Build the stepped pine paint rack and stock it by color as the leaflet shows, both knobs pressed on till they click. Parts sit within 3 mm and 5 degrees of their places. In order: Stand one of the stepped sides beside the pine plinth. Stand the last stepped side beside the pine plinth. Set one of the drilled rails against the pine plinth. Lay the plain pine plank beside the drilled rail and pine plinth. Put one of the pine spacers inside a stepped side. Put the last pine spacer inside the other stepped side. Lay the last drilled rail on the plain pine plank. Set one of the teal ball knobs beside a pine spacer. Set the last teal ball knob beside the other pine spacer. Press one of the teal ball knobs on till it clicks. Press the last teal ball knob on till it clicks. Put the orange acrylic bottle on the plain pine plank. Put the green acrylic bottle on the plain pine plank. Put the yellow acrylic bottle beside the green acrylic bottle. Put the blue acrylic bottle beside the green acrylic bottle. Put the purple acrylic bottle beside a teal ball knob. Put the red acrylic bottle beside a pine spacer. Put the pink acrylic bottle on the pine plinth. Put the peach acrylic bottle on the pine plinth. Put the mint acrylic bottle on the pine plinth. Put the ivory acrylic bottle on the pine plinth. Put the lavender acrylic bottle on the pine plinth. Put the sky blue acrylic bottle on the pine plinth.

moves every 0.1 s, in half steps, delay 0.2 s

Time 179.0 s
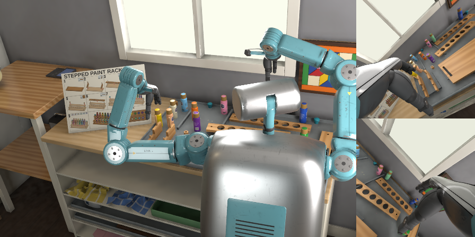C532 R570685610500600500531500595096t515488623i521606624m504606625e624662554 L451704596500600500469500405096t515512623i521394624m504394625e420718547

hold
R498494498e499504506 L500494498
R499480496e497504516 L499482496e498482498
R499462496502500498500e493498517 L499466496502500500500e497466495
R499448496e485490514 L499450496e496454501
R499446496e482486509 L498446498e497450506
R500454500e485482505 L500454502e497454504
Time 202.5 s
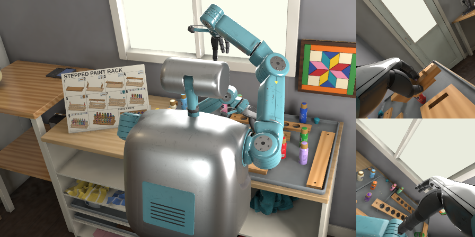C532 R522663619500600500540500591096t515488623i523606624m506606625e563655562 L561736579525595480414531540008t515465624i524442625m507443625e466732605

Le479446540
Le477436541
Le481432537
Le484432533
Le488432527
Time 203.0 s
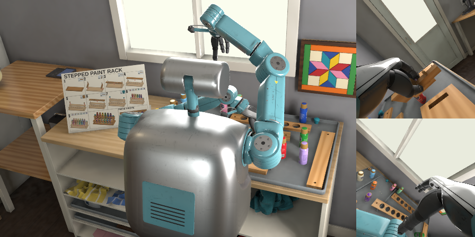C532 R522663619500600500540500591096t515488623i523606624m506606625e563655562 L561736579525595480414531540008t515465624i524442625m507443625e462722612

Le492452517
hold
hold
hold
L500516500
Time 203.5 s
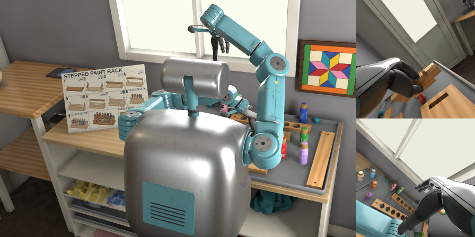C532 R522663618500600500540500591096t515488623i523606624m506606625e563655562 L561736579525595480414532540008t515465624i524442625m507443625e460709618

L500536500
L498554501
L498562501
L498552501
L499536498
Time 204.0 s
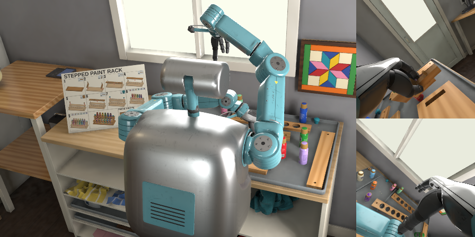C532 R522663619500600500540500591096t515488623i523606624m506606625e563655562 L560743579525595479414532540008t515465624i524442625m507443625e459713617

L500518500
L500508500
hold
hold
L500498500
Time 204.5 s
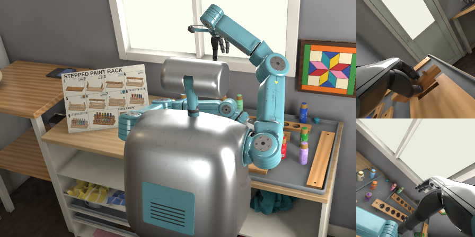C532 R522663619500600500540500591096t515488623i523606624m506606625e563655562 L560751579525595479414532540008t515465624i524442625m507443625e458718616

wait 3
L500502500
L502506499501498502500e503494501
L502512499e503494501
L502512499
L500510500
L498506501
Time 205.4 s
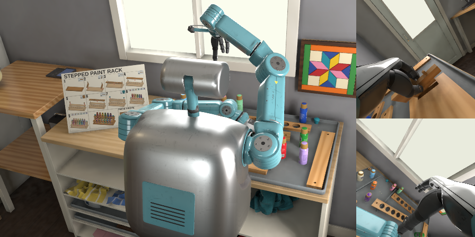C532 R522663619500600500540500591096t515488623i523606624m506606625e563655562 L560752579525595480413531539008t515465624i524442625m507443625e459717616

L498504501
L498502501
hold
L501500502501500502500
L503500501504500509500
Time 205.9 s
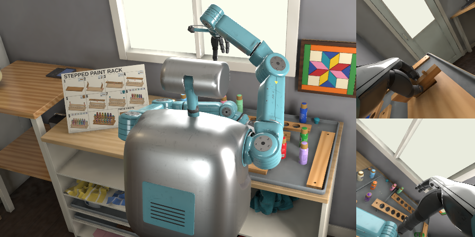C532 R522663619500600500540500591096t515488623i523606624m506606625e563655562 L560754579525595480413531539008t515465624i524442625m507443625e458718615

L507500497508500518500
L511500495511502524500
L513500494514502527500
L513500494513502525500
L511500495513500518500
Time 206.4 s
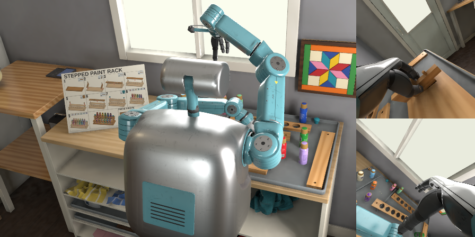C532 R522663619500600500540500591096t515488623i523606624m506606625e563655562 L561755579511598486410516541008t515465624i524442625m507443625e464714615

L508502499509500511500
L504502500507500506500
L502502499504500500500
L499504498505500498500
L499508498505500498500
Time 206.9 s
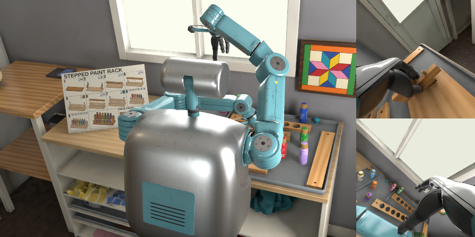C532 R522663619500600500540500591096t515488623i523606624m506606625e563655562 L563755579499600494409501542008t515465624i524442625m507442626e473707612

L498510496505500498500
L498512495505500498500
L498512496505500498500
L499512498505500496500
L499510498
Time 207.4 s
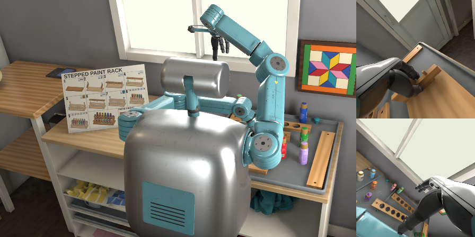C532 R522663619500600500540500591096t515488623i523606624m506606625e563655562 L563757578501600499409501542008t515465624i524442625m507443626e473707612

L499506498502500499500
hold
L500502500
hold
hold
L500500500t500494498i500503499m500504498
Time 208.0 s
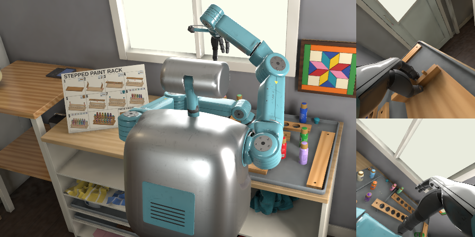C532 R522663619500600500540500591096t515488623i523606624m506606625e563655562 L563759578502600501409501542008t515465624i524442625m507443625e473708612

Lt500499500i500501500m500501500
Lt500501500i500499500m500499500
L500496500t500501500i500498500m500498500
L500480500t500502500i500497500m500498500
L500460500t500502500i500497500m500497500
L500444500t500504500i500496500m500494500e502462505
L498438501t500501500i500499500m500497500
L482450504t500506500i500494500m500493500
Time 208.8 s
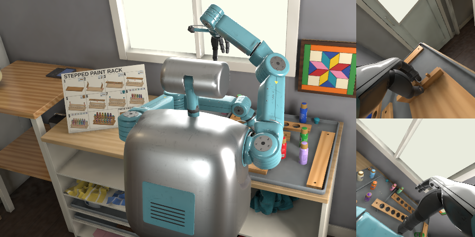C532 R522663619500600500540500591096t515488623i523606624m506606625e563655562 L562753578502600501409501542015t515468625i524439625m507439626e473706613

L462470508
L436482518
L415486525
L402490531499500503500
L398494532e400494525
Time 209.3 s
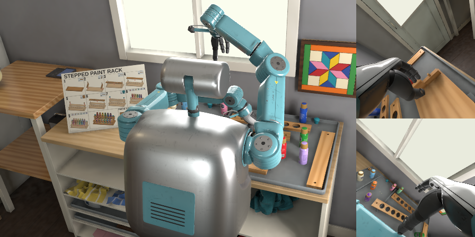C532 R523663619500600500540500591096t515488623i523606624m506606625e563655562 L553743580503600502409502542028t515474625i524432625m507431626e466699617

L398498537e394494519
L398498541e391498512
L400500545e390502503
L400502547e392502494
L402504550499500503500e392502485
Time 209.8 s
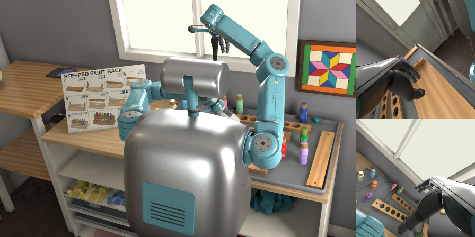C532 R522663619500600500540500591096t515488623i523606624m506606625e563655562 L526742590502600502409501542028t515475625i524432625m507431626e439699623

L403504552
L404504554
L406504555499500503500
L406502555
L406500553
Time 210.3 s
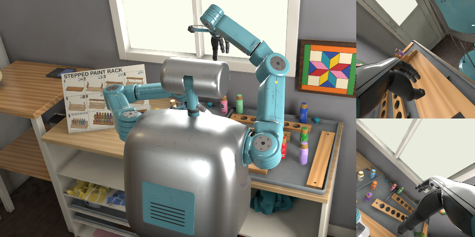C532 R522663619500600500540500591096t515488623i523606624m506606625e563655562 L500743603502600501409501542028t515475625i524432625m507431626e410700618

L403498552499498503500
L404498550e433484453
L405496547
L410496545
L424502536
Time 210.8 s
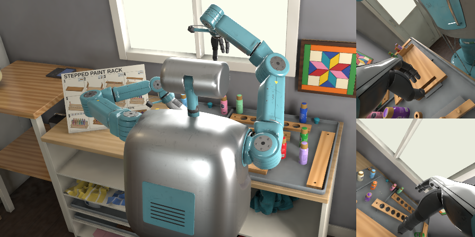C532 R522663619500600500540500591096t515488623i523606624m506606625e563655562 L475742617501600501409500541028t515475625i524432625m507431626e389698606

L443508525
L469518514499498503500
L489526505
L499518503
hold
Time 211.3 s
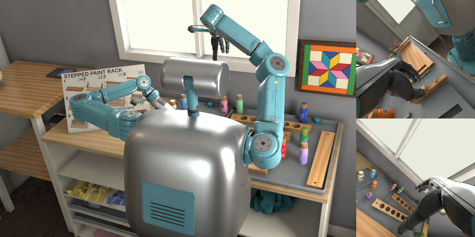C532 R522663619500600500540500591096t515488623i523606624m506606625e563655562 L459745623500600500409500541028t515475625i524432625m507431626e380697597

hold
hold
hold
R506520504500498500500t500505501i500491501m500494500e517506499 L502516499
R514542507500496500500t500510501i500486501m500489500e537510494 L502534499
R525566511501496502500t500512501i501486500m500488500e555516491 L500546500
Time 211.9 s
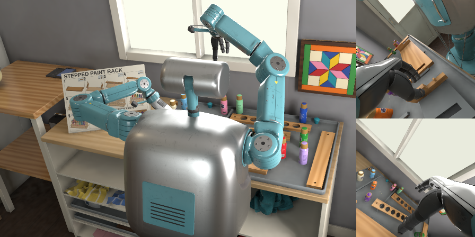C532 R522663619500600500540500592096t515488623i523605624m506606625e563655562 L460746624500600500409500540028t515475625i524432625m507431626e380697598

R528584514501496502500t500512500i501496500m500488500e561516486 L500550500t500495500i500502501m500504500
R531598515501496502500t500505500i500497500m500495500e562518483 L500544500t500493500i500504501m500506500
R533602514501496502500i500499500m501500500e559534489 L499532498t500493500i500505500m500506500
R535604515501494502500t500504500i500495500m500499500e554550498 L499516498t500494500i500507500m500506500
R534604518501494502500t500502500i500499500m500498500e546556499 L500506500t500495500i500507500m500506500
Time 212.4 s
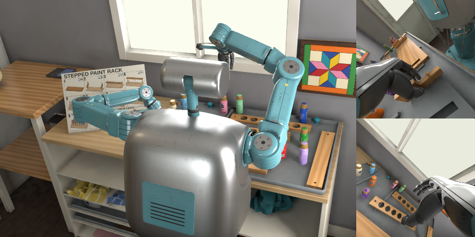C532 R529684622499600501537499593073t515503624i524590625m506591625e576659560 L460758624500600500409500540020t515470625i524435626m507436626e381700598

R533602516501496502500t500504500i500498500 Lt500495500i500507500m500506500
R533602514501496502500t499500500i500501500 Lt500495499i500507499m500506499
R535604515501494502500t500499500m500499500e538574496 Lt500497499i499503499m500502499
R536604517501494502500t500499500 Lt501492497i499504498m499503498
R535602515501496502500 Lt501488496i499505498m499504497
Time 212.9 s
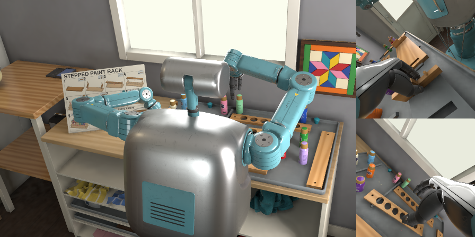C532 R538711626498600501532499595068t515506624i524588625m506589625e588674559 L460759623500600500409500540009t515466625i525443626m507442626e381700598

R533600516503496501500 L500498500t501488496i499505498
R533602516503496501500 L500484500
R533604514500496500500e518552486 L500470500m500505498
R529600511500496500500e512546488 L504466498499502503500i499506498
R524590509e508544490 L509470496501502506500
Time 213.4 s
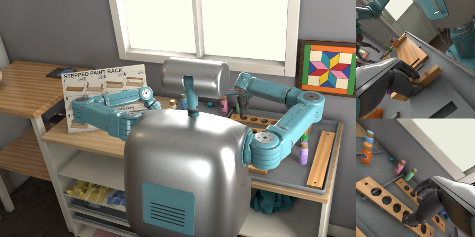C532 R547738630497600502528499596069t515505624i524588625m506589625e596692556 L460757624500600500409500540008t515464624i524442626m506442625e380700598

R514570507 L528484490501500513500
R506546504 L548496481501498517500
R500522500 L570498471502498519500e558502551
L584492467502496519500e572496558
L587486463502498519500
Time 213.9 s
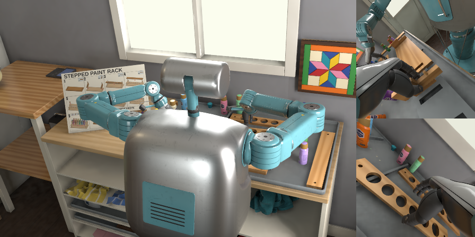C532 R551757632496600502527499596069t515505624i524588625m506589625e597702555 L467752620490599500409490540008t515464624i524442626m507442625e385700602

L579482467500500520500
L563484474502502519500
L545492482503502516500
R500500500 L524506489
L507518497499500503500
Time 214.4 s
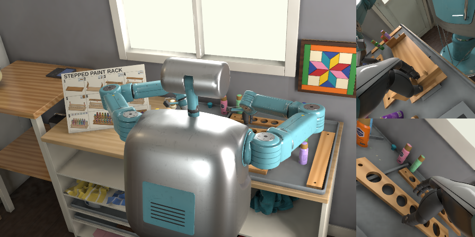C532 R551757632497600502527499596069t515505624i524588625m506589625e597702554 L486749613472596502412473540008t515464624i524442626m507442625e407698617

L500516500
L500508500
hold
hold
hold
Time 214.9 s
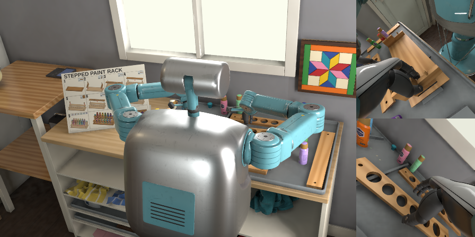C532 R551757632497600502527499596069t515505624i524588625m506589625e597702554 L487751612469595502413471540008t515464624i524442626m507442625e411699619

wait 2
L498500501502498499500
L498500501503496497500
L498502501503494497500
L498506501
L500510500
L500512500t502490497i498506498
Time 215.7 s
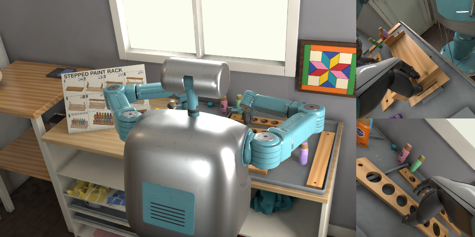C532 R551757632497600502527499596069t515505624i524588625m506589625e597702554 L487751612471596503412472537008t515464624i524442626m507442625e410700618

L500510500
L500506500
L500504500
L502502499
L502502499499500498500
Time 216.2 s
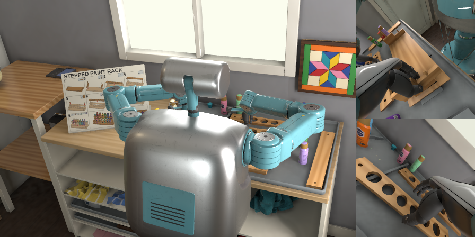C532 R551757632497600502527499596069t515505624i524588625m506589625e597702554 L487754612471596503411472537008t515464624i524442626m507442625e410701618

L502500499498500496500
L498500501497500493500
L494500505493500484500
L490500507489498476500
L485500507488498473500
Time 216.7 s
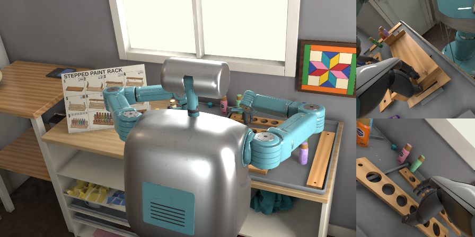C532 R551757632496600502527499596069t515505624i524588625m506589625e597702554 L487754612474596501411475537008t515464624i524442626m507442625e409701617

L487502506490500474500
L489502505493500479500
L493502503495498485500
L497502503500498491500
L498504501503500497500
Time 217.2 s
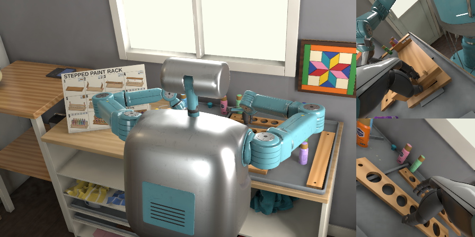C532 R551757632496600502527499596069t515505624i524588625m506589625e597702554 L485755613495600493407498538008t515464624i524442626m507442625e397705611

L499506498504500498500
L499508498505500498500
L499510498507500497500
L498510496507500497500
L498512496505500498500
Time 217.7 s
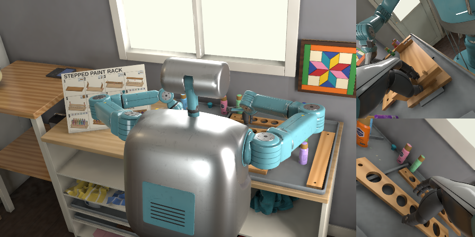C532 R551757632496600502527499596069t515505624i524588625m506589625e597702554 L485756613500600495407502537008t515464624i524442626m507442625e395705609

L498512496504500498500
L499510498
L500506500502500499500
L500504500
hold
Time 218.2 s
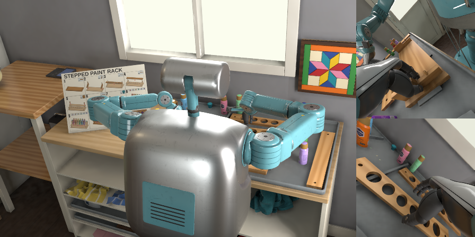C532 R551757632497600502527499596069t515505624i524588625m506589625e597702554 L485759612502600499407502537008t515464624i524442626m507442625e393706608

hold
R500514500 Lt501493498i500504499m499504499
R500528500t500503500i500497500m500497500 L500500500t500498500i500501500m500501500
R500532500t500505500i500495500m500495500 Lt500501500i500499500m500499500e501492502
R500526500t500505500i500495500m500495500 L500498500t500501500i499498500m500498500
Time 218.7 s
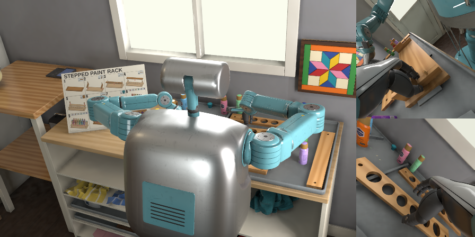C532 R551758632497600502527499596069t515505624i524588625m506589625e597703554 L485759612503600500407502537008t515464624i524442626m507442626e393706608

R500518500t500505500i500495500m500495500 L498482501t500502500i500498500m500498500
Rt500504500i500495500m500495500 L500460500t500502500i500497500m500497500
R500500500t500504500i500495500m500495500 L500438500t500505500i500495500m500495500
Rt500504500i500495500m500495500 L500428500
Rt500501500i500499500m500499500 L500424500
